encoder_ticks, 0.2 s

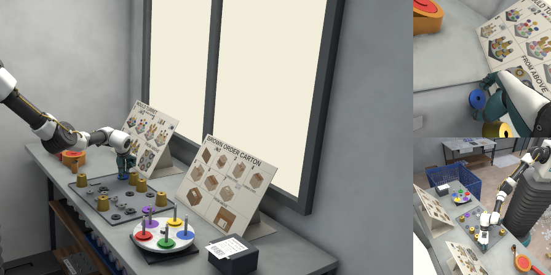R joints 20 35 56 45 -46 -20, 490 -534 24, 0 0 -100, 100 -8 0, 58, tips 15 11 124, 24 83 125, 6 83 125, -10 40 66, -21 39 60. Torso joints 438. Base. Camera -1345 -878 827, 95 -1 -31, 1 -100 7
2276,2444,2684,2558,1525,1818,58,15,11,124,24,83,125,6,83,125,-10,40,66,-21,39,60,438,0,0,2048

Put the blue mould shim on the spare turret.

2284,2438,2661,2562,1537,1802,58,15,10,124,23,83,125,6,83,126,-10,40,65,-21,40,59,438,0,0,2048
